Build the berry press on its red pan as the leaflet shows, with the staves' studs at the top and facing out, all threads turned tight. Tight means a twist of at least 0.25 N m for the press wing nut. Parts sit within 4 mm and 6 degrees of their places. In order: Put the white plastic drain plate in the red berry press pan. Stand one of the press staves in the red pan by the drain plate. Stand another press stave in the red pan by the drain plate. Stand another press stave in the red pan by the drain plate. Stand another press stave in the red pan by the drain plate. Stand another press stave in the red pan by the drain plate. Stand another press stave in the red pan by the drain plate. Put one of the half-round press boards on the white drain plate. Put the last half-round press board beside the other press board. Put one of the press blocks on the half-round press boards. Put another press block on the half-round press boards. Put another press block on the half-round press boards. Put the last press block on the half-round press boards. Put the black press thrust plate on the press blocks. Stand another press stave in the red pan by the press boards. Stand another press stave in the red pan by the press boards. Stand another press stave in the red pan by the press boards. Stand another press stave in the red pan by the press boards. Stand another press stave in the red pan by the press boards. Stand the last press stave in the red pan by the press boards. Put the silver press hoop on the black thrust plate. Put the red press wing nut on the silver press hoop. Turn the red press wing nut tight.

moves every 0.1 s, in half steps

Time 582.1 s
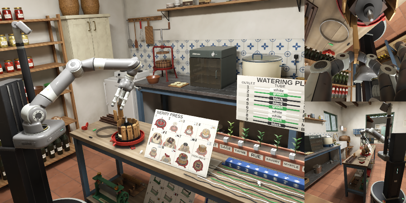C517 R437628674455589500494497400001t500488675i530594677m500513677r470595676e369564675

R481516384500574500500
R483552405500564500500
R489582432499546502500
R493598457497526501500
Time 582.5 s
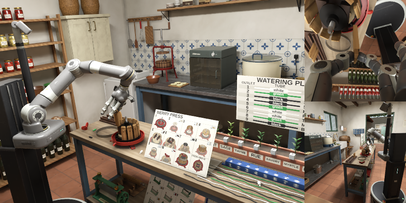C517 R433635651462589525442498418001t500488675i530594677m500513677r470595676e371566676

R497592477498514499500e525566533
R499572493
R499544497
R498518499
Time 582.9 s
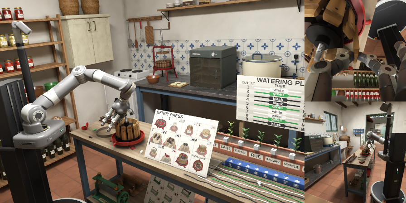C517 R432653647464589529435498424001t500488675i530594677m500513677r470595676e375577680

hold
R500498500498500499500
hold
R502502501500498500500
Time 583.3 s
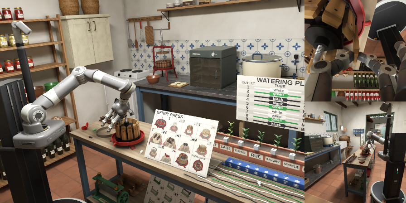C517 R432654647464589528435497424001t500488675i530594677m500513677r470595676e375578681

R504510502500496500500
R505514502500496500500
R504516502
R500518500
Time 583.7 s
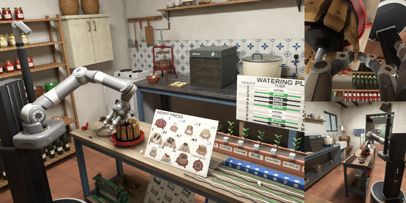C517 R433657647463589527437497423001t500488675i530594677m500513677r470595676e376579681

R500520500
R503520503
R505522504
R505518504
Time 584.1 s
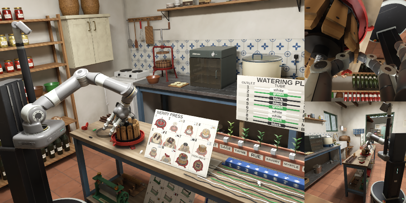C517 R433662648463589527437497423001t500488675i530594677m500513677r470595676e377583682

R501508503
R500502500
hold
hold
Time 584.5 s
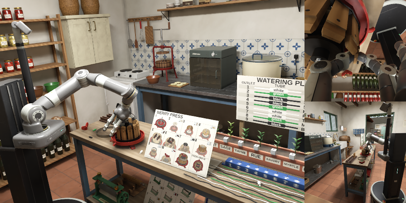C517 R434663648463589527437497423001t500488675i530594677m500513677r470595676e378584683

Rt500512495m500480491
Rt500499500m500499500
Rt500498500m500501500
Rt500498500m500502500
Rt500497500m500503500
Rt500493500i500509496m500507500r500508496
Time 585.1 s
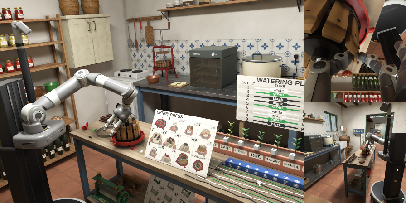C517 R434663648463589527437497423008t500484675i530594677m500516678r470595676e377584683

Rt500492500i500519490m500507500r500517491
Ri500523486m500504500r500520488
Ri500519487r500519487
hold
